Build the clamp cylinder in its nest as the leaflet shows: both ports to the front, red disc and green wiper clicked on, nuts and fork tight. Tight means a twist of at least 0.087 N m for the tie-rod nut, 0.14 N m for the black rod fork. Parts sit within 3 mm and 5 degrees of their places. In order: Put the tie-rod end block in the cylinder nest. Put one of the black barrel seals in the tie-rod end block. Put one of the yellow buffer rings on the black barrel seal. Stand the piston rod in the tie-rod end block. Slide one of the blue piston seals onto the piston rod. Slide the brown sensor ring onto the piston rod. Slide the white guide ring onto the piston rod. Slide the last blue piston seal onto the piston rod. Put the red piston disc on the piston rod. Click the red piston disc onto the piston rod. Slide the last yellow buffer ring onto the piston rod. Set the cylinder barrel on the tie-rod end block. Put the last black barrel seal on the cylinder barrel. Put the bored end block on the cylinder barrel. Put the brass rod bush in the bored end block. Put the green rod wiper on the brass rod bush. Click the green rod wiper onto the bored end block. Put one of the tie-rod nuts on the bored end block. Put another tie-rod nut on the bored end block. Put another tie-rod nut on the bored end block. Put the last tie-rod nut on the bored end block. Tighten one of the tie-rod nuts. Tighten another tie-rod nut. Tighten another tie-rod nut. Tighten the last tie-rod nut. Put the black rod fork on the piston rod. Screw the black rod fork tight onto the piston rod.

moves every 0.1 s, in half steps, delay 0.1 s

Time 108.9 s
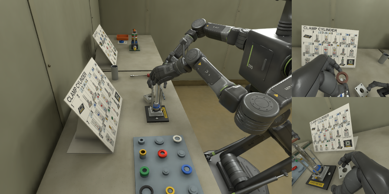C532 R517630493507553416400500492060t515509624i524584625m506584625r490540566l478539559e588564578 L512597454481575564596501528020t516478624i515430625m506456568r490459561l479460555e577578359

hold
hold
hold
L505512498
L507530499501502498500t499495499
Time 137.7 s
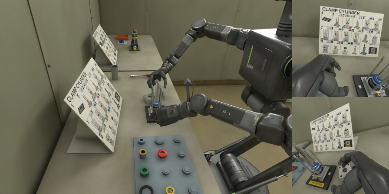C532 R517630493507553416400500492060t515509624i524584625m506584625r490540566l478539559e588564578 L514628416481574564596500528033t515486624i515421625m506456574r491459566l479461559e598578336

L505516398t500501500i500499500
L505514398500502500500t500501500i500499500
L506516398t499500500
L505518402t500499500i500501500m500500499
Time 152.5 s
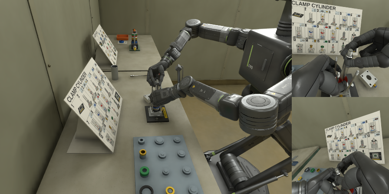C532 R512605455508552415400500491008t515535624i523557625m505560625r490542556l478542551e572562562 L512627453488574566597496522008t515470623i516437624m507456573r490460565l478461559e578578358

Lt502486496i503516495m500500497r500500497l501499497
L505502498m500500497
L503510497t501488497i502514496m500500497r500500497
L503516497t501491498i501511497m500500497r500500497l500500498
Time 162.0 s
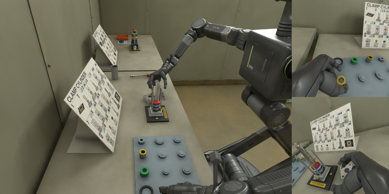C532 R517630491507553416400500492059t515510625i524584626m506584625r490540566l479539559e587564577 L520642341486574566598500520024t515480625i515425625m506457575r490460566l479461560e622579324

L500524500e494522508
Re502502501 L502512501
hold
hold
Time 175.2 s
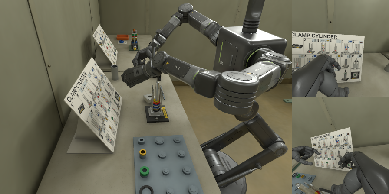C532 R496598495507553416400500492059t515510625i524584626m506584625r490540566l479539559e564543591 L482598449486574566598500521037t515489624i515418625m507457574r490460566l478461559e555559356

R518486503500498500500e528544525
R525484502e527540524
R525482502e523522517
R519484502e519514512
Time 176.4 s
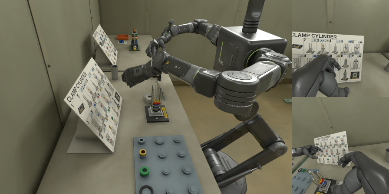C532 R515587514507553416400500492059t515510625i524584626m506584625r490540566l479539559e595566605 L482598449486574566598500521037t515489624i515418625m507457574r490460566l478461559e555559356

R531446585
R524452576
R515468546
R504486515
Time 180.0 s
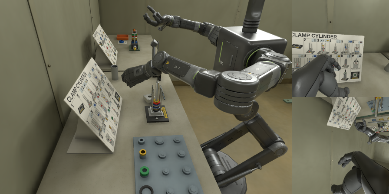C532 R498537546421439491480539410059t515510625i524584626m506584625r490540566l479539559e610572605 L482598449486574566598500521037t515489624i515418625m507457574r490460566l478461559e555559356

R466538533388504415500
R475546522388508415500
R487550510393510415500
R499556497395512416500
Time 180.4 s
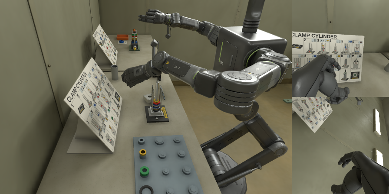C532 R490548553402502520480474406059t515510625i524584626m506584625r490540566l479539559e607570605 L482598449486574566598500521037t515489624i515418625m507457574r490460566l478461559e555559356

R511558485401514416500
R524556473408516419500
R535554465418516422500
R542550457424516424500
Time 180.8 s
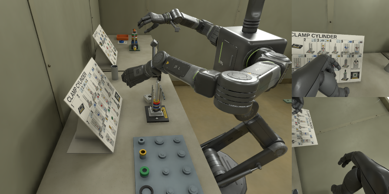C532 R494563550425565505445441441059t515510625i524584626m506584625r490540566l479539559e604568606 L482598449486574566598500521037t515489624i515418625m507457574r490460566l478461559e555559356

R547542455433516428500
R551534457442516432500
R553526457451516436500
R554522460458514441500
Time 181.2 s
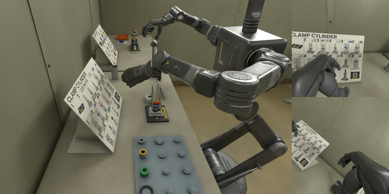C532 R505573540464590475413458473059t515510625i524584626m506584625r490540566l479539559e602567606 L482598449486574566598500521037t515489624i515418625m507457574r490460566l478461559e555559356

R549516467466512448500
R545512471474510454500
R539506475480508461500
R532504481485506470500
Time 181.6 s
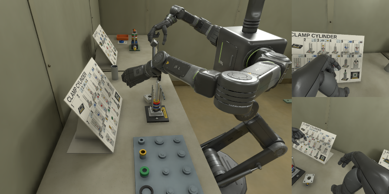C532 R516576533493590456402487488059t515510625i524584626m506584625r490540566l479539559e600566606 L482598449486574566598500521037t515489624i515418625m507457574r490460566l478461559e555559356

R523502486490506478500
R515500491495504487500
hold
hold
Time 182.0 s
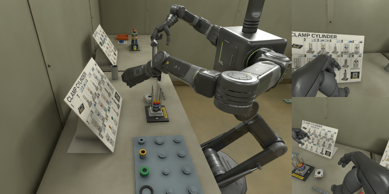C532 R521577531504587450400500492059t515510625i524584626m506584625r490540566l479539559e599565605 L482598449486574566598500521037t515489624i515418625m507457574r490460566l478461559e555559356

R501498498
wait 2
R465516511498500499500t500499500i500501500 L533512473506502501500i500499500
R429534524498502499500m500501500 L566526448513506501500t500501500
R410544531498502499500 L585534434516506503500
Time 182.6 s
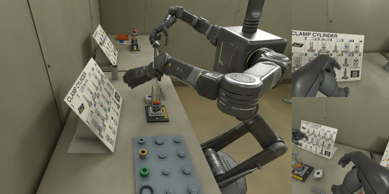C532 R516579533504586449400500492060t515509625i524584626m506584625r490540566l479539559e598565605 L486600446487573567598500520037t515489624i515418625m507457574r490460566l478461559e557560354

R410542531497504501500t500499500i500501500 L584532436516508503500i500499500
R409544535497504501500 L583534438516508503500
R409544535497504501500t500499500m500501500 L581534439514508502500i500499500
R407546534497504501500 L583534438515508500500
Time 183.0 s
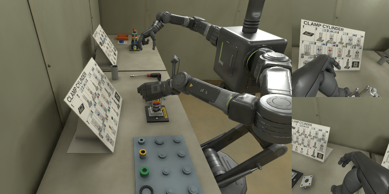C532 R498588539504585448400501494062t515509625i524585626m506585625r490540566l479539559e589563604 L503606433489564576599500515038t515490624i515417625m507457574r490460566l478461559e577567340

R410544533t500499500i500501500 L581532439517508501500t500501500i500499500
R415542531499504502500 L577532442516508503500
R420538529497504501500m500501500 L572530448513508501500
R419538531497504501500e442500477 L551522463509504499500
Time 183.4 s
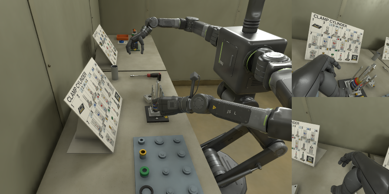C532 R480597546503584446400501495063t515508625i524586626m506586625r490540566l479539559e578563601 L519613422492556583599500510039t515490624i515416625m507457574r490460566l478461559e600569332

R412542532497504501500t500499500i500501500e432500471 L523510482506502501500
R407544534497504501500 Le505496498
R407544534m500501500 L499500502
R407542534497504501500
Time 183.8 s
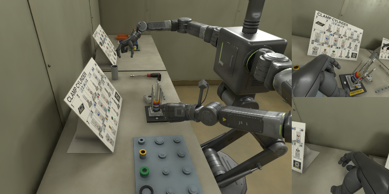C532 R462606552502583444400501497064t515507625i524587626m506587625r490540566l479539559e564563595 L524615418493553585600500509039t515491624i515416625m507457574r490460566l478461559e608568331

R410544533
R425552527499504502500
R448562519
R474554511500502500500
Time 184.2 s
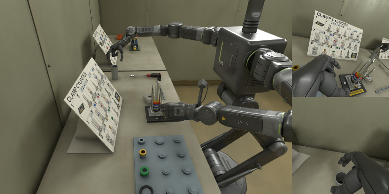C532 R445616558501582443400501499065t515507625i524587626m506587625r490540566l479539559e548569582 L524615418493553585600500509039t515491624i515416625m507457574r490460566l478461559e608567331

R490526504
hold
hold
hold
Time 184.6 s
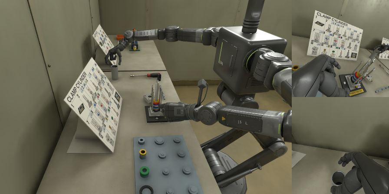C532 R443622559501582443400501499065t515507625i524587626m506587625r490540566l479539559e543574577 L524615418493553585600500508039t515491624i515416625m507457574r490460566l478461559e608567331

hold
R503500499
R504518500499502502500
R504536500
R504538502
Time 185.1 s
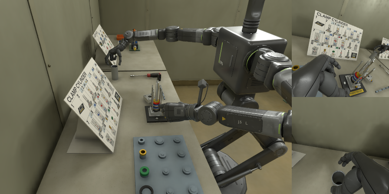C532 R443623559500582443400500500065t515507625i524587626m506587625r490540566l479539559e543575577 L524615418493553585600500508039t515491624i515416625m507457574r490460566l478461559e608567331

R502530501
R503516499
hold
hold
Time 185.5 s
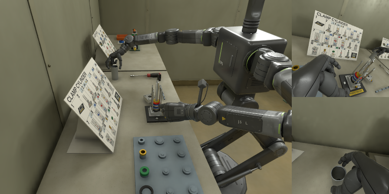C532 R443630559500582442400500500065t515507625i524587626m506587625r490540566l479539559e543578576 L524615418493553585600500508039t515491624i515416625m507457574r490460566l478461559e608567331

R502498501t500501500i500498500m500497500
Rt500504500i500496500m500495500
Rm500495500
Ri500496500m500495500
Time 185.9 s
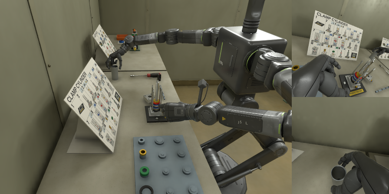C532 R443630559500582442400500500060t515509625i524584626m506584625r490540566l479539559e543578576 L524615418493553585600500508039t515491624i515416625m507457574r490460566l478461559e608567331

Rt500503500i500495500m500495500
Rt500503500m500495500
Rt500504500i500495500m500495500
Ri500495500m500495500
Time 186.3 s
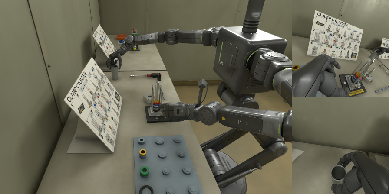C532 R443630559500582442400500500051t515513625i524579626m506578625r490540566l479539559e543578576 L524615418493553585600500508039t515491624i515416625m507457574r490460566l478461559e608567331

Rt500504500i500494500m500495500
Rt500504500i500494500m500495500
Rt500505500i500494500m500500499
Rt500501500i500499500m500499500
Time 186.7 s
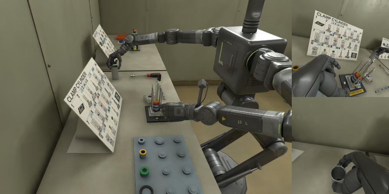C532 R443630559500582442400500500043t515515625i524573626m506574626r490540566l479539559e543578576 L524615418493553585600500508039t515491624i515416625m507457574r490460566l478461559e608567331

Rt501510499i499496499m500495499r500501499l500500499
Rt501518497i499492498m500491498r500500497l501500497
Rt502523495i499489497m500489497
R501488498r500500497
R501476498t502523494i498488497m500488496r500500497l501500497
R502460501t502523495
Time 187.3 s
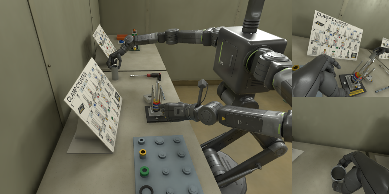C532 R443630559500582442400500500040t515518625i524572625m506573625r490540563l479539557e543578576 L524615418493553585600500508039t515491624i515416625m507457574r490460566l478461559e608567331

R502454501r500500497
R502466501r500500497l500500498
hold
R503496499m499488497r499501497l500501498
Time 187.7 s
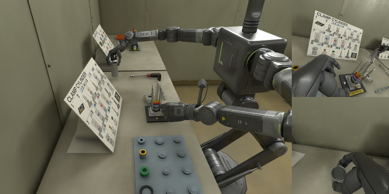C532 R443623559500582443400500501040t515517624i524572625m507573625r491540560l480539554e544575578 L524615418493553585600500508039t515491624i515416625m507457574r490460566l478461559e608567331

R503496499
hold
Rt501523495r500501499l500501499
hold
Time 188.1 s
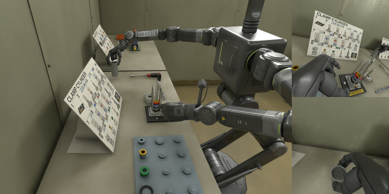C532 R443623559500582443400500500040t515517624i523572625m506573625r490541557l479540552e544575578 L524615418493553585600500508039t515491624i515416625m507457574r490460566l478461559e608567331

hold
Rr500501499l500501499
R502496501
hold
R503496499
hold
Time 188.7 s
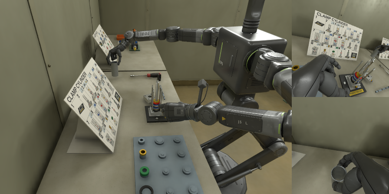C532 R443622559500582442400500500040t515517624i523572625m506573625r490542556l478542551e544575578 L524615418493553585600500508039t515491624i515416625m507457574r490460566l478461559e608567331

hold
B496502500
B486506500
B472513500
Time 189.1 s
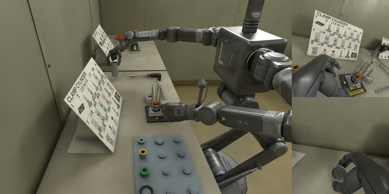C532 R444623559500582442400500500040t515517624i523572625m506573625r490542556l478542551e545575578 L524615418493553585600499508039t515491624i515416625m507457574r490460566l478461559e608567331

B459518500
B452521500
B450522500
B456520499
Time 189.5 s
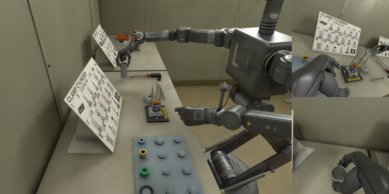C532 R464622552500582443400500500040t515517624i523572625m506573625r490542556l478542551e562574574 L544614412493553585600500509039t515491624i515416625m507457574r490460566l478461559e626567325

B465516499
B480509500
R492504503
hold
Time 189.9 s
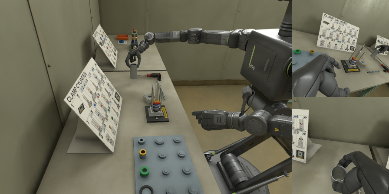C532 R478621547499582443400499501040t515517624i523572625m506573625r490542556l478542551e577575567 L558614406493553585600500509039t515491624i515416625m507457574r490460566l478461559e640567320

hold
hold
hold
hold
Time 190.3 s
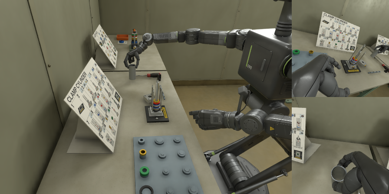C532 R475623548500582442400500501040t515517624i523572625m506573625r490542556l478542551e576575567 L555615408493553585600500508039t515491624i515416625m507457574r490460566l478461559e640567320

hold
hold
Rt500523495i499488498r499501500
hold
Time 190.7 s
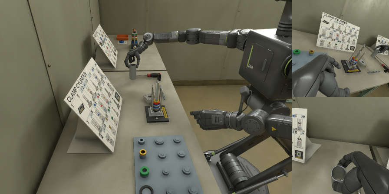C532 R476622548500582442400500501040t515517624i523572625m506573625r490542556l478542551e577575567 L556615407493553585600500508039t515491624i515416625m507457574r490460566l478461559e640567320

hold
R516472463 L461498514
R530450426502500501500 L421498527
R536438405 L397498537
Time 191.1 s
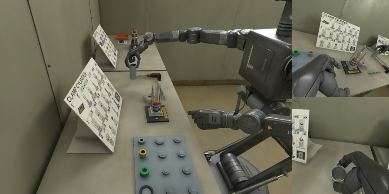C532 R478619544500582443400500501040t513518624i524572626m506573626r489543556l478542550e578574569 L551615409493553585600500508039t515491624i515416625m507457574r490460566l478461559e637567320

R538442405503500499500 L398498535
R538440405e515454515 L398498535
R538438405t503523495m500487496e508454506 L404496531e407494539
R538438405501500498500e502458501 L438496519e440490529
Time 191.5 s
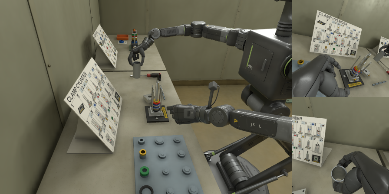C532 R485608524500583444400500501040t513518624i524572626m506573626r489543556l478542550e584565575 L530615417494553585600499508039t515491624i515416625m507457574r490460566l478461559e615569326

R537438407503500499500e496462494 L476496505e477494512
R538438405e491462490 Le500502500
R538438405e488462486
R537440403501498498500e482460477
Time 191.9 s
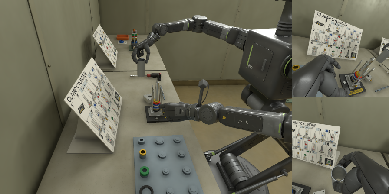C532 R492596506500584445400500501040t514517624i524572626m506573626r489543556l478542550e584557575 L524615418493553585600500508039t515491624i515416625m507457574r490460566l478461559e608568329

R536440405
R536440406503500499500
R538444405
R539446404
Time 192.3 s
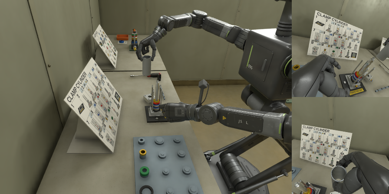C532 R499585487500584446400501501040t514517624i524572626m506573626r489543556l478542550e580549570 L524615418493553585600500508039t515491624i515416625m507457574r490460566l478461559e608568329

R540452402503498499500e474456454
R540456397t504523495e472452444
R538462401
R535484413
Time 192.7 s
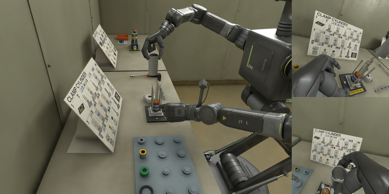C532 R507576466501585448400501500040t515517624i524572626m506572626r489543556l478542550e575540560 L524615418493553585600500508039t515491624i515416625m507457574r490460566l478461559e608568329

R529502432500500500500
R518510462
R507502488
hold
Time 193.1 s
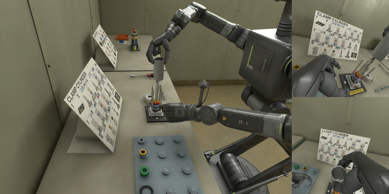C532 R512576454501585448400502500040t516517624i524572626m506572626r489543556l478542550e570537552 L524615418493553585600500508039t515491624i515416625m507457574r490460566l478461559e608568329

Rt500523495m500488496
hold
hold
hold
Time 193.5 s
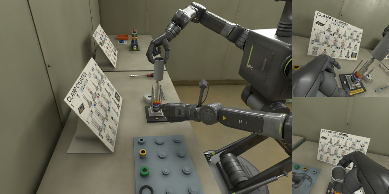C532 R512576454501585448400502500040t515517624i524572626m506572626r489543556l478542550e570537552 L524615418493553585600500508039t515491624i515416625m507457574r490460566l478461559e608568329

R503498503 L503498503
hold
R503498503
R501498503
